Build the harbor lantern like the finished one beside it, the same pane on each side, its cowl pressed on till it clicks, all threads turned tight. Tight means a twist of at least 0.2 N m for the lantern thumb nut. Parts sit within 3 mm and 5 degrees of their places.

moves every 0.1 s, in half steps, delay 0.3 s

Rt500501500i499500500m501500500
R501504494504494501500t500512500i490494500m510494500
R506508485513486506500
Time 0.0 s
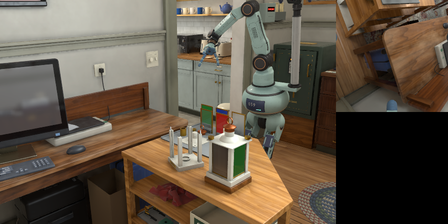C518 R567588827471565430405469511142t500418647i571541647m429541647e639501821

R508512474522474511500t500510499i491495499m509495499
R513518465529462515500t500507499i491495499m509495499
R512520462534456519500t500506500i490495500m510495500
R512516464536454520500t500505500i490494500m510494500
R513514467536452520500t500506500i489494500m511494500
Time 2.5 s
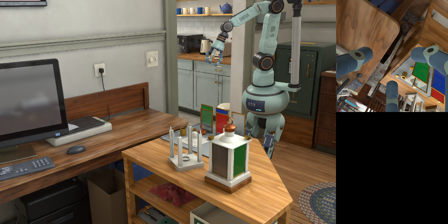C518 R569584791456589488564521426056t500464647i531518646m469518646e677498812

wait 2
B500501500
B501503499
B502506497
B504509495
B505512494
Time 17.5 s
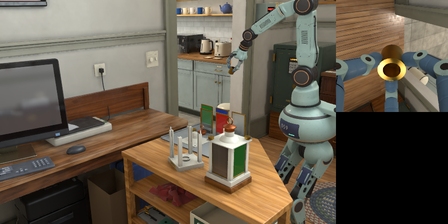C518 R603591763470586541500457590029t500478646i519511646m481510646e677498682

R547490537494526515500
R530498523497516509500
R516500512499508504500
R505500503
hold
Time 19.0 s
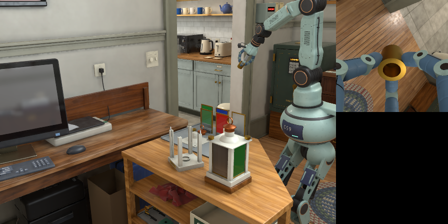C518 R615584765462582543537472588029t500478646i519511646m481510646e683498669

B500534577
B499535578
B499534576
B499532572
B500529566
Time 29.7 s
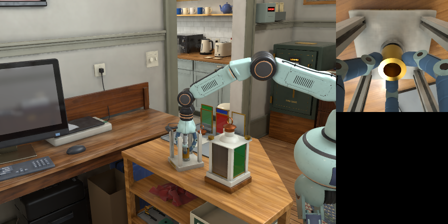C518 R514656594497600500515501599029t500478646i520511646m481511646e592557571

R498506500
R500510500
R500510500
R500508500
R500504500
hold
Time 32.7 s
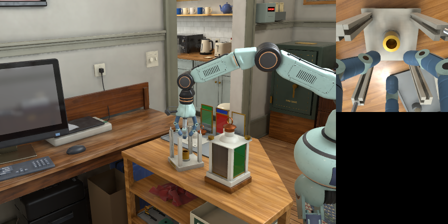C518 R514635594496600500515501599033t500475646i521512647m479512647e596548571

R585474547508514511500t500511496i486492493m513492493
R592480552508516511500t500498501i502501501m498501501
R594484551508518513500t500496502i507504503m493504503
R594488551511520514500t500494503
R594490551511520514500
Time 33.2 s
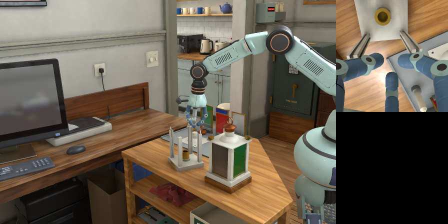C518 R530626604489599506525497597011t500484643i510506642m490506642e612525570

R596494553509520515500
R596496553507520517500
R594498553507518515500
R594500553507518515500
R585506549506514511500
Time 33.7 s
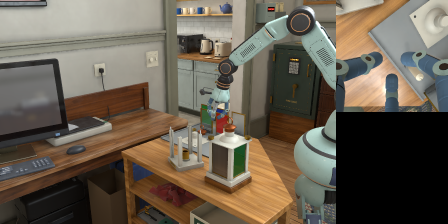C518 R553623617478596516542495591029t500477647i519511647m481511646e628513570

R574508541506510509500
R554510532503508506500
R536508520503506504500
R518506511
hold
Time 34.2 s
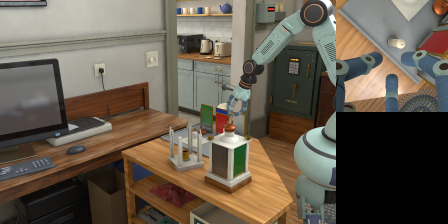C518 R577624631467591525555497583029t500477647i519511647m481511646e643505573

R500502500
hold
R498502500
R491510506495500497500
R482520511492500491500
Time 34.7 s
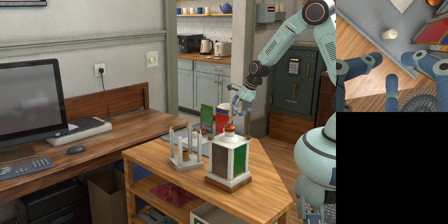C518 R581625633466590526557497582029t500477647i519511647m481511646e643505573

R471530519487500484500
R463536524482500477500
R462542527479500473500
R466544526479500473500
R471550521482500475500
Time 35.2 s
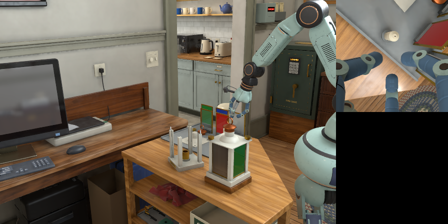C518 R576630636475595519557498582029t500477647i519511647m481511646e634511581

R478552516484500478500
R487548510488500486500
R493540505493500493500
R498532502
R500530500500500500500
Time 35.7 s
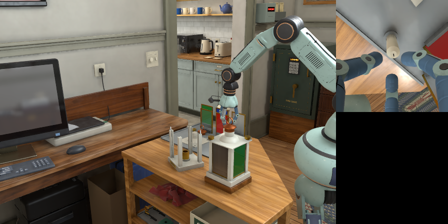C518 R569643641498600502556499583029t500477647i519511647m481511646e619527594

R500530500
R500526500
R500514500
hold
hold
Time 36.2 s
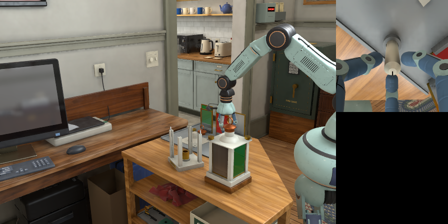C518 R569651642500600500556500583029t500477647i519511647m481511646e616532596

R500500500t500505500i496498500m504498500
hold
Rt500505500i496498500m504498500
Rt500505500i495497500m504498500
Rt500505500m504498500
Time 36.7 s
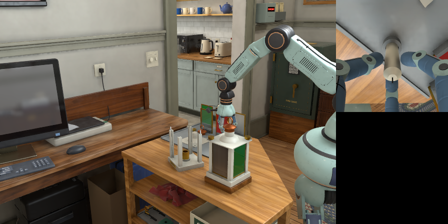C518 R569653642500600500556500583023t500481647i517510647m483510647e616533596

Rt500502498i497498498m503498498
Rt500506496i492495495m508495495
Rt500510494i487492492m513492492
Rt500511495i486492492
Ri487493493
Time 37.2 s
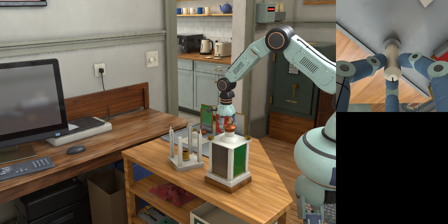C518 R569653642500600500556500583018t500483646i515508647m485509646e616532596

hold
hold
R500482500
R500464498
R497452494500498500500
R490448489
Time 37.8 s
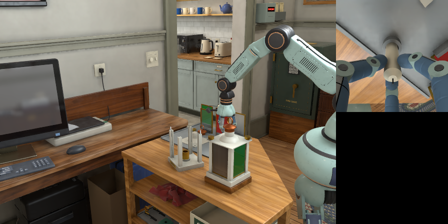C518 R569652642500600500556500583017t500484646i514508646m485508646e616532596

R469448473500494498500
R449448452500490498500
R437452435500486500500
R429456429500484500500
R425462425498482500500
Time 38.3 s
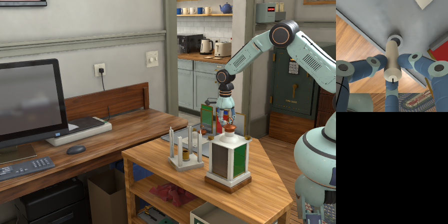C518 R564639637500600500553500585017t500484646i514508646m485508646e618527589

R423468426498482500500
R423470426500480500500
R423474426500480500500
R421476424498480500500
R419478426498482502500
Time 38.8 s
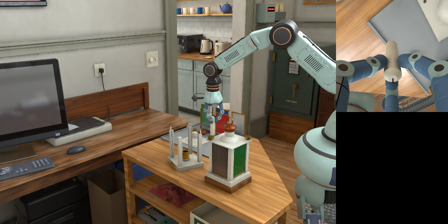C518 R545628618500600500539500592017t500484646i514508646m485508646e612528578

R420482430500484502500
R422486432500484500500
R433496448498488500500
R444506467498492502500
R466516493500494502500
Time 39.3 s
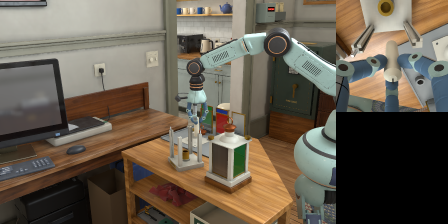C518 R523622598500600501523499597017t500484646i514508646m485508646e601539570

R488524512500494500500
R499530516
R502532510
R503536504
R502534502500500502500
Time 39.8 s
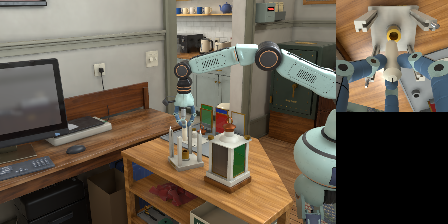C518 R513626593501600500516500599017t500484646i514508646m485508646e596549571

R500522500
hold
hold
hold
R502508498
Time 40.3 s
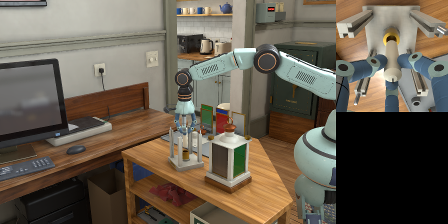C518 R513633594500600500515500599017t500484646i514508646m485508646e595550571

R502516498502500502500
R500520498
R500518498t500509496i486493492m513494493
R500512500
hold
hold
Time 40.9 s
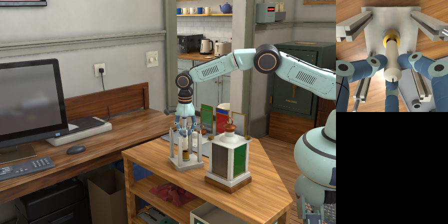C518 R513637594499600501516499599017t500484646i514508646m485508646e595551571

hold
hold
R502502500
R502506500
R500510500
R500512500
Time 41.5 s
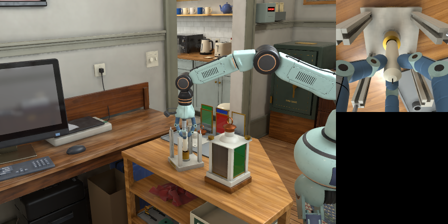C518 R514638594499600501516499599017t500484646i514508646m486508646e595551571

R500510500
hold
hold
hold
R500508500
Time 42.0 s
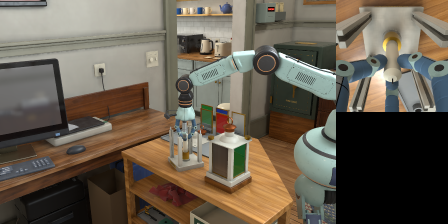C518 R514640594499600501516499599017t500484646i514508646m486508646e594551571

R500518500
R500522500
R500518500t500507497i490495495m510495495
Rt500502499i496498498m503498498
R500502500t500499500i501501500m499501500
Rt500497500i502501500m498501500
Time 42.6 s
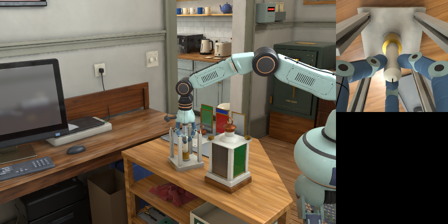C518 R514644594499600501516499599017t500484646i514508646m486508646e593553571

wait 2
R500498500
R500484500
R500466500
R500446500t500499500i501500500
R500436502t500496500i503502500m497502500
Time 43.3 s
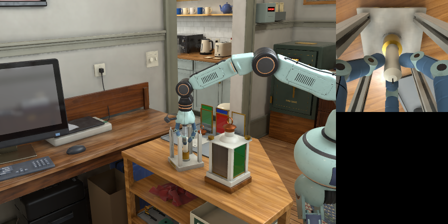C518 R514644594499600501516499599022t500481646i516510646m483510646e594553571

R501440508500502500500
R507454519502504500500
R518466546502508502500
R528474570505512505500
R535482588507514507500i501500500
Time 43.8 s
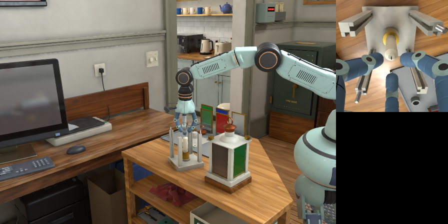C518 R514630595499600501517499599028t500478646i519511646m481511646e597547571

R536486595508518509500
R537492601508520509500
R539496603510522509500
R539498599510522511500
R539500599508522513500
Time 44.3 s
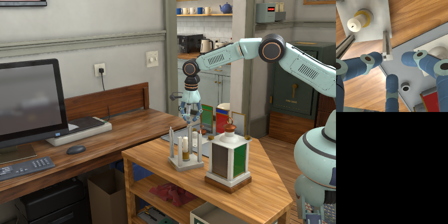C518 R522624616493600507530495595030t500477646i520511646m480512646e604538580

R539502601508524513500
R539502599508524513500
R537504599509522515500
R537506601509522515500
R539508599506522513500
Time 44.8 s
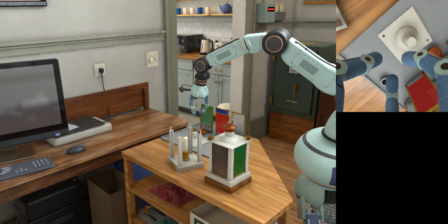C518 R532624644485598517550493586030t500477646i520511646m480512646e611534590

R539508601506522513500
R539510601506520513500
R538514597506518513500
R533514588504514512500
R529516576503510508500
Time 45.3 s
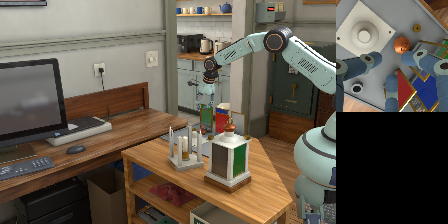C518 R541625669478594525566495575030t500477646i520511646m480512646e616535599

R521514555503508506500
R514514534503506504500
R507508515
hold
hold
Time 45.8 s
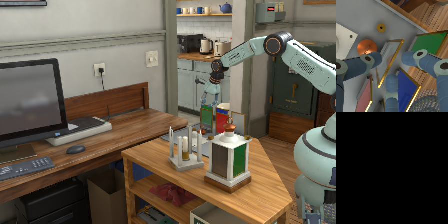C518 R550629692473591531575500566030t500477646i520511646m480512646e620541611

hold
R498514500
R496528499500498500500
R496538499
R500540498
R500538498
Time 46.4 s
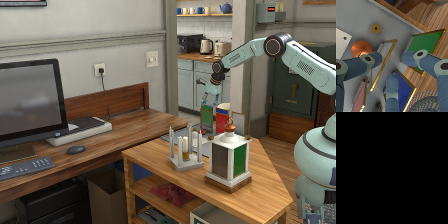C518 R550632693473591532576500566030t500477646i520511646m480512646e619542612

R500528498
R500516500
hold
R500500500
hold
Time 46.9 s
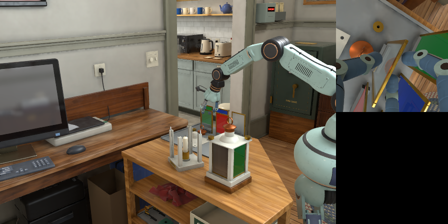C518 R550641693472591532575500566030t500477646i520511646m480512646e618546614

Rt500504500i496498500m503498500
hold
Rt500504500
Rt500504500i496498500m503498500
Rt500504500i496498500m503498500
Rt500504500i496498500m503498500
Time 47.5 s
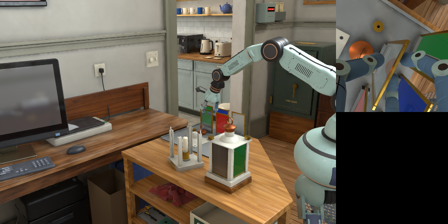C518 R550641693472591532575500566024t500481646i517510646m483510646e618546614

Rt500504500i496498500m503498500
Rt500504500i496498500m503498500
Rt500504500i496498500m503498500
Rt500504500i496498500m504498500
Rt500499500i496497500
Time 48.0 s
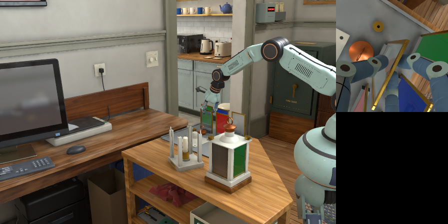C518 R550641693472591532575500566012t500487646i512507647m487507646e618546614

Ri501500500m504498500
Rm504497500
Rm504497500
Ri501500500m505497500
Rt500508497i490494495m510494494
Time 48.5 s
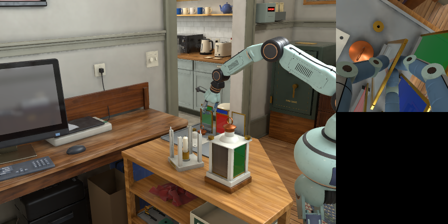C518 R550641693472591532575500566008t500487647i510506647m491506647e618546614

Rt500524485i471483476m528483475
Rt500536472i460477455m538477452
Rt500538467i459477448m540476445
Ri460477449
Rt500536469
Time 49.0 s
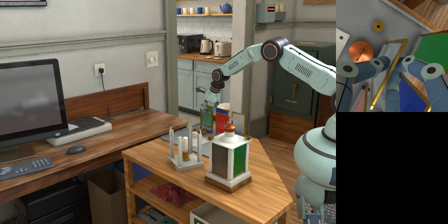C518 R550641693472591532575500566000t500489645i506503645m496503645e618546614

hold
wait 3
R498498498
hold
hold
hold
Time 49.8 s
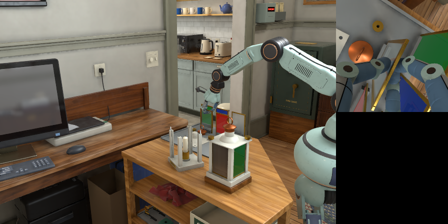C518 R550641693473591532575499566000t500490645i506504644m497504645e618546614

R500480500
R500462498
R499444496
R497434492m539475446
R488424476500504500500i460477450
R478418453500506500500
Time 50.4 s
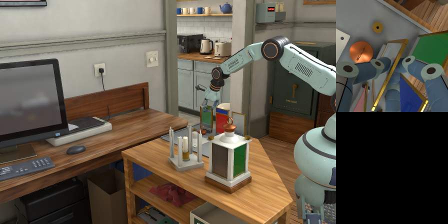C518 R550636693473591532575499566000t500491644i506504644m497504645e619543612

R468424430498508500500
R462436419498508500500
R457448412500510500500
R457454410500510500500
R454460406500510500500
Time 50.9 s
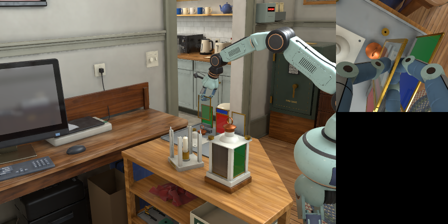C518 R544616681474591533578500562000t500491644i506504644m497504645e619532600

R456464406498510498500
R456468406498510498500
R454470404500510500500
R453476402500510500500
R451476401500510500500
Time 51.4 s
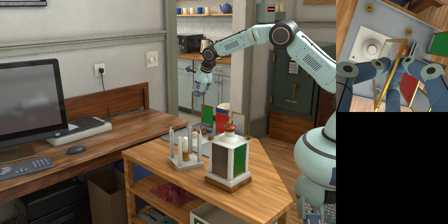C518 R532605656477591535584500555000t500491644i506504644m497504645e616526585

R451478401500510500500
R453482402500510500500
R453484400498510500500
R453486400500510500500
R453492402500510500500
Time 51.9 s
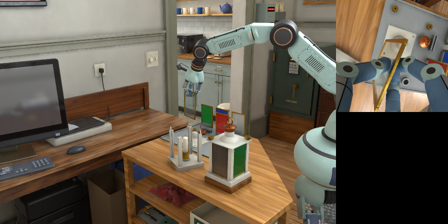C518 R521599632481591537588499547000t500491644i506504644m497504645e612527575

R453494402500508502500
R456498408500506502500
R463500421500506500500
R470504440
R482506462
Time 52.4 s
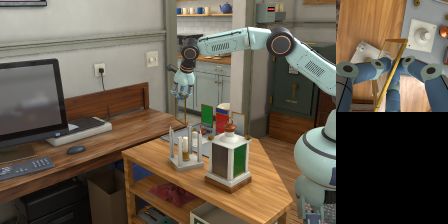C518 R508596603484590539592500538000t500491644i506504644m497504645e602536561

R491504481
hold
hold
hold
hold
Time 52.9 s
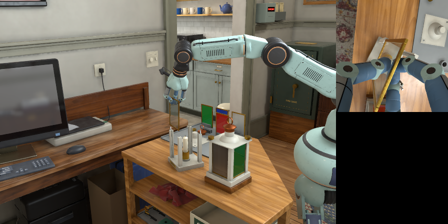C518 R502597591485591540593500536000t500491644i506504644m497504645e598543558

hold
R502500502
hold
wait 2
R502504500498506500500
R504510501498510500500
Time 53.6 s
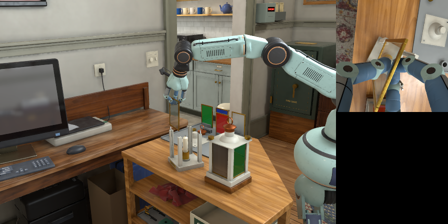C518 R502597591485591540593500537000t500491644i506504644m497504645e598542558

R504514501498510498500
R504516499498510498500
R504516499
R502514500
R502508500
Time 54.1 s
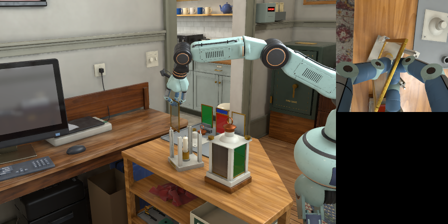C518 R503600592488591539596500530000t500491644i506504644m497504645e597544559

hold
hold
R498500498
R497502496
R498506498
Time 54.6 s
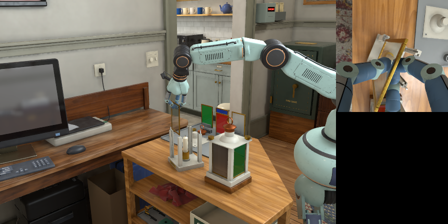C518 R503602591489591539596500529000t500491644i506504644m497504645e597544558

R500510500
R500514500
R500514500
hold
R500502500
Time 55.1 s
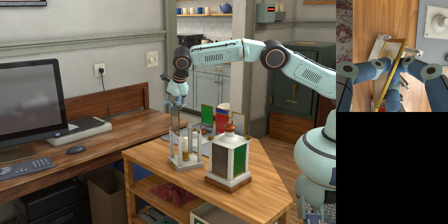C518 R503604591488591539596500529000t500491644i506504644m497504645e597545558

hold
hold
R500512500
R500528500
R500546498
R500556498
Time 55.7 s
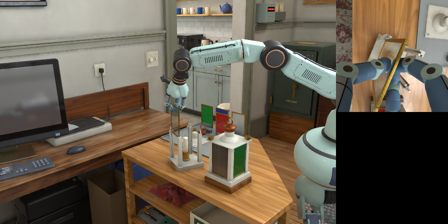C518 R503606591489591539596500529000t500491644i506504644m497504645e596545558

R500562498
R500564500
R500566500
R500564498
R500558498
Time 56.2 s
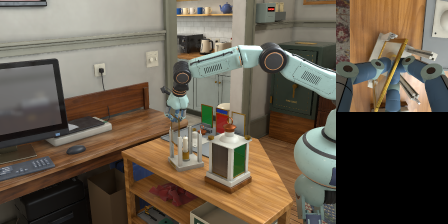C518 R503621591489591539596499529000t500491644i506504644m497504645e595548557

R500548498
R500534498
R500522498
R502516498
R502512500t500528479i466480465m534479463
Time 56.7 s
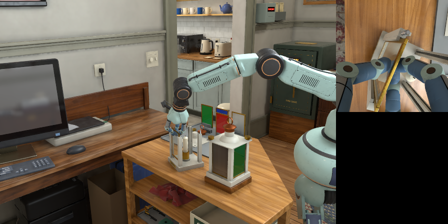C518 R502635591489591539596499529000t500491644i506504644m497504645e593553557

R500506498t500511494i486492491m514491490
Rt500499500i501500500m499500500
Rt500497500i502501500m498501500
Rt500496500i503502500m496502500
R500500500t500492500i506503500m490504500
